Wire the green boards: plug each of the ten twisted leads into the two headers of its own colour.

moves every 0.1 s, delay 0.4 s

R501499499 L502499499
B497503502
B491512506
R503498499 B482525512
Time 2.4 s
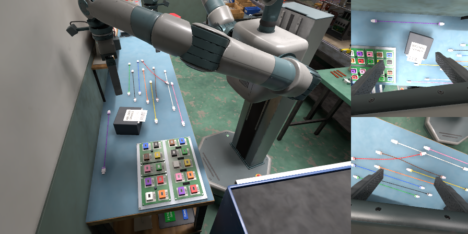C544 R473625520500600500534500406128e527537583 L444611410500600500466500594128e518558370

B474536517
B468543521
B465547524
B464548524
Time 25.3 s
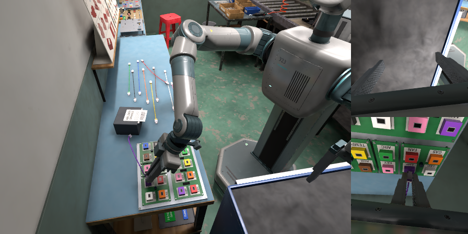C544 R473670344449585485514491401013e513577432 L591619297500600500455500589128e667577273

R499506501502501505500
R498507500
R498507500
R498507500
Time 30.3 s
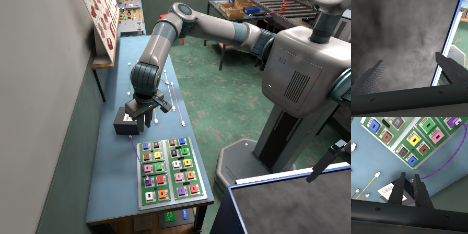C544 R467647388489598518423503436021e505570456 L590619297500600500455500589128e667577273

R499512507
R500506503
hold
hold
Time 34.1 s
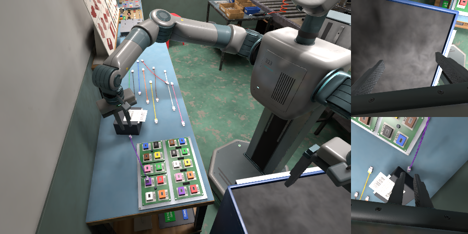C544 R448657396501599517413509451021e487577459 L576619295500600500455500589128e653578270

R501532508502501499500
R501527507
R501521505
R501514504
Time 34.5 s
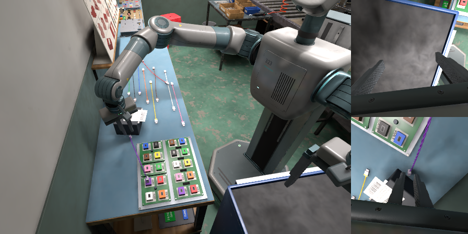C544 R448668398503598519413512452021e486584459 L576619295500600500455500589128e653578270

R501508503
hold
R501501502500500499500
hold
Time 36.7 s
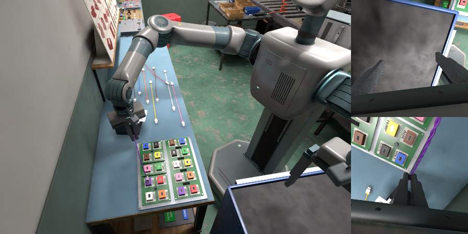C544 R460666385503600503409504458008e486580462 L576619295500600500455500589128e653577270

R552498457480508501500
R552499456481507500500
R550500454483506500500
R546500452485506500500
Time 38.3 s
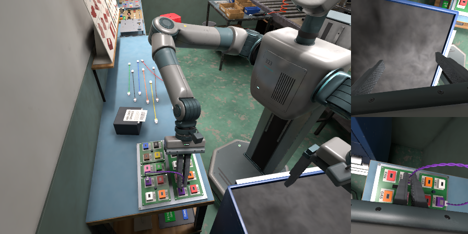C544 R504667334493586449402483486008e490579446 L576619295500600500455500589128e653577270

R502507501
R501506500
R503505499
R504503498
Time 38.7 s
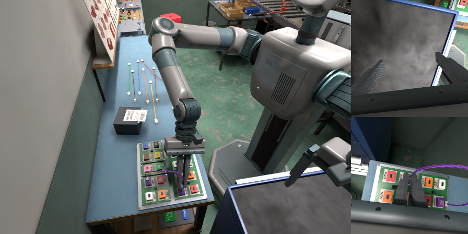C544 R504668334493586449403483485008e490580446 L576619295500600500455500589128e653577270

R504503497498500495500
R502503498497500490500
R500502500495500486500
R499503501495500485500
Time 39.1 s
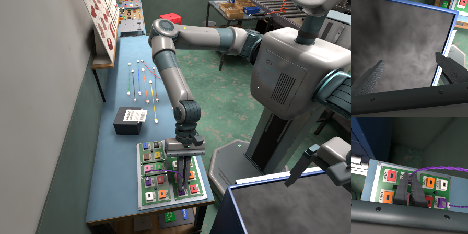C544 R504669333493586449403483485008e490581445 L576619295500600500455500589128e653577270

R499504502497500489500e493520510
R500506502
R500507502
R500508502
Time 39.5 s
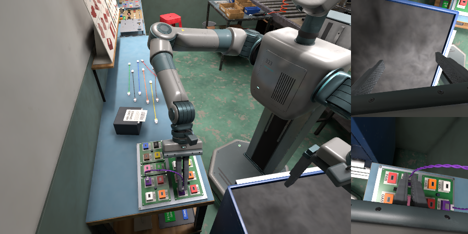C544 R504669333503583445401495486008e487587450 L576619295500600500455500589128e653578270

hold
hold
R500507502
hold
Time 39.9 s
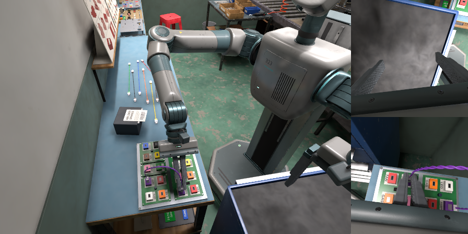C544 R504670333507582443401499486008e487589451 L576619295500600500455500589128e653578270

hold
R500503502497500499500
R501500503493500498500
R501502502493500498500
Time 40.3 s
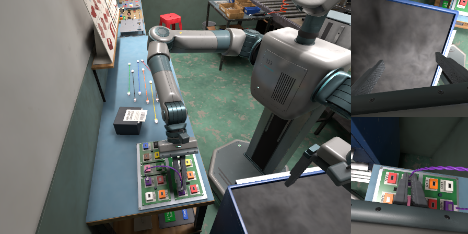C544 R504670333508582443401499486008e486589452 L576619295500600500455500589128e653578270

R501504501
R501505500
hold
hold
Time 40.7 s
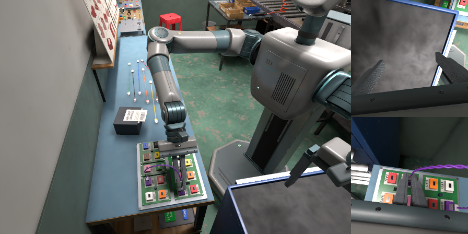C544 R504670333509578438401500486008e485592455 L576619295500600500455500589128e653578270

hold
R501509500
R501512499501500500500
R501514499
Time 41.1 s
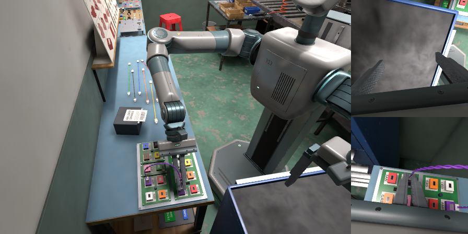C544 R504670333509578438401500486008e485592455 L576619295500600500455500589128e653578270

hold
R501508500
R501504501501500500500
R501501502500500500500
R501499502
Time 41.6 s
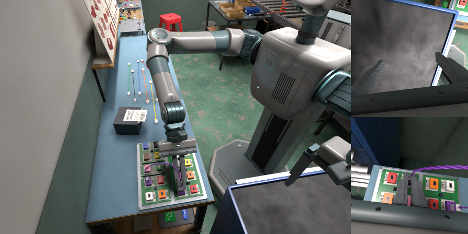C544 R504671333509577437401500486008e485593455 L576619295500600500455500589128e653578270

R501498502
hold
hold
hold
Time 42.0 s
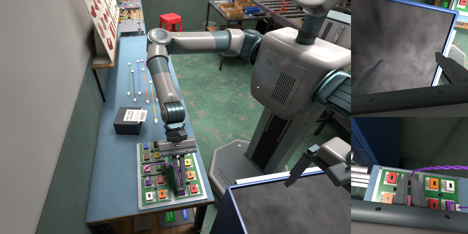C544 R504671333509577437401500486008e485593456 L576619294500600500455500589128e653578270

R501498502500500500513
hold
hold
hold
R500499501
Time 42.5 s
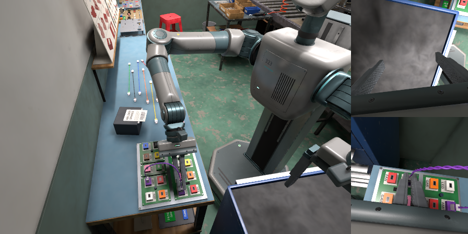C544 R504671333509577437401500486009e485593456 L576619295500600500455500589128e653578270

R500496503
R500492508500500500504
R499487519499499500500e497492517
R498483531498497499500
R497484546496494499500
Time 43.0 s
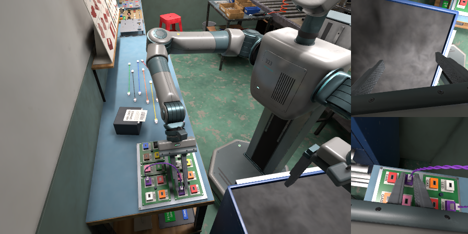C544 R504670333509577437401500486021e485592456 L576619295500600500455500589128e653578270

R497487558495492498500
R497491565494490497500
R497494569493490496500
R498496570493489496500e502530582
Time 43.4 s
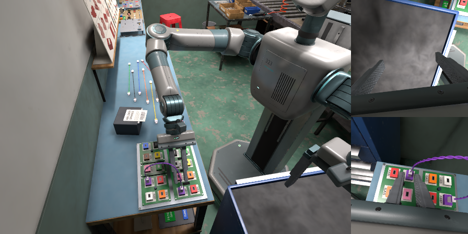C544 R503666342511576436401500483025e483590466 L576619295500600500455500589128e653577270

R498496571493489496500e508531580
R498496570493488496500e513533577
R498496571493488496500e518532575
R498496571492488496500
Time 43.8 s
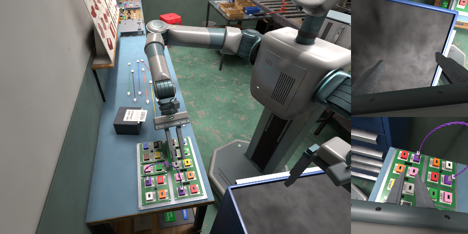C544 R502663364521570432404501472025e482597493 L576619295500600500455500589128e653577270

R498496571492489497500
R497497571493490497500
R496500570495491497500e530513556
R494505570497494498500
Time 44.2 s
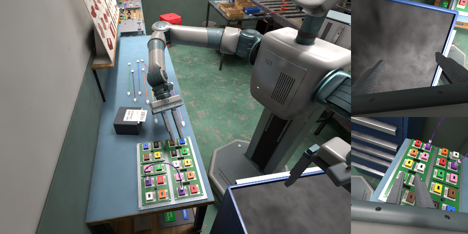C544 R502662388532564430409502460025e489607519 L576619295500600500455500589128e653578270

R492508569498496499500
R491512569
R490512569
R490512569500499499500
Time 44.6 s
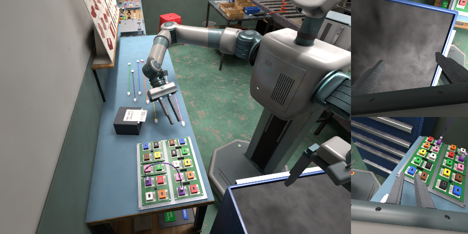C544 R501662412541557429413501451025e500612540 L576619295500600500455500589128e653578270

R490512569
R490512568500499499500
R491511568
R490508568500498500500
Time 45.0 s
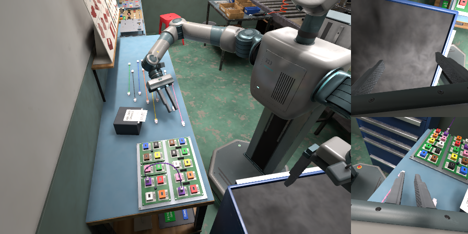C544 R498666435542557429414501449025e512613555 L576619295500600500455500589128e653578270

R490505569499498500500
R489500569498497499500
R489497569498496499500
R488494568498495499500
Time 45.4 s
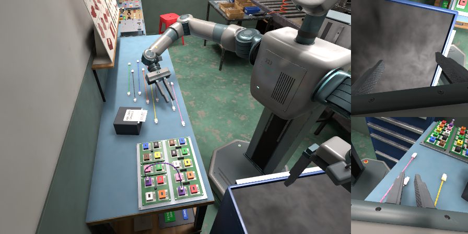C544 R494670459543556429414501449025e523611565 L576619295500600500455500589128e653578270

R488493568498495499500
R488492568498496499500
R489493566498496499500
R492497556498496499500
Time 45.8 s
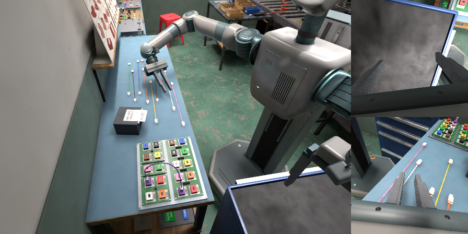C544 R491670482546554429416500445025e530609571 L576619295500600500455500589128e653578270

R496503543
R500508525499497499500
R502510511
R503507502
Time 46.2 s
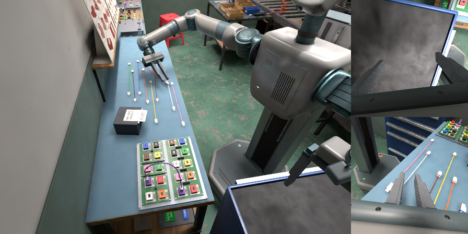C544 R487668505550551430419499442025e533608572 L576619295500600500455500589128e653578270

hold
hold
hold
hold
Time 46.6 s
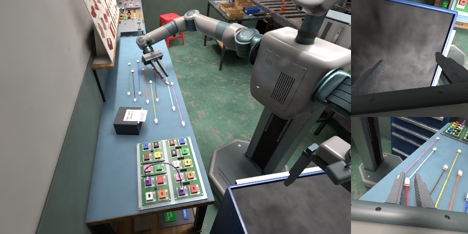C544 R487671511552550430420500440025e532609571 L576619295500600500455500589128e653578270

hold
R501499499
R501499498
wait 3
R503503499502501501500
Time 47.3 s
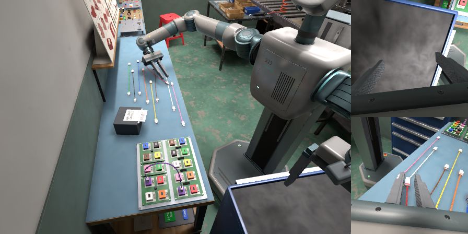C544 R487671511552550431420500440025e532609571 L576619295500600500455500589128e653578270

R504508498504501502500
R506514497505501503500
R506517496505501503500
R505515497503501503500
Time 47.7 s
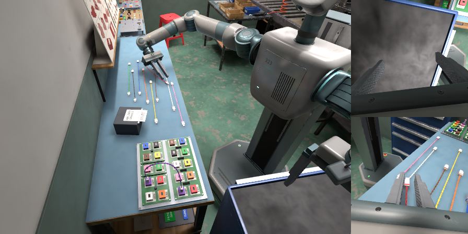C544 R487671511552550431420500440025e532609571 L576619295500600500455500589128e653578270

R503510497
R502505499
hold
hold
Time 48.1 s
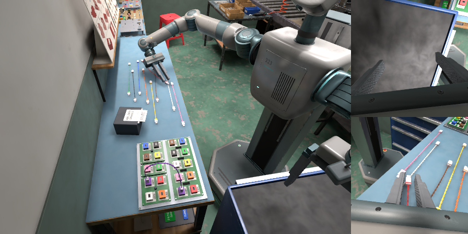C544 R489677509550555433419501441025e533608572 L576619295500600500455500589128e653578270

hold
R501499499500500500475
hold
hold
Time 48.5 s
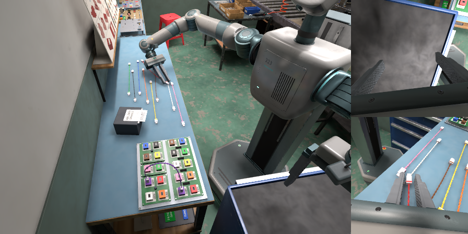C544 R489678509549556433419500441025e533608572 L576619295500600500455500589128e653578270

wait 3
R501494500
R500488498
R498479490501500502500
R494473480501499503500
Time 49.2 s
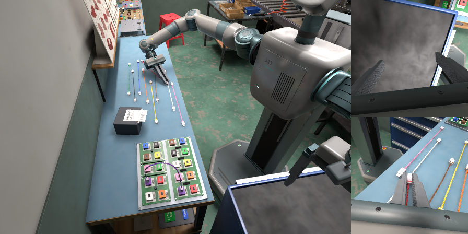C544 R489678509549556433419500441013e533608572 L576619295500600500455500589128e653578270

R490469466502498505500
R486469454502497507500
R483469445502497509500
R483470442501497510500
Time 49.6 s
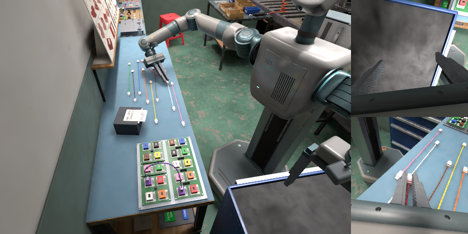C544 R488673506548557434419499441013e534607573 L576619295500600500455500589128e653578270

R487473441502496511500
R491477440503496513500
R499483440504494516500
R505489439504493519500
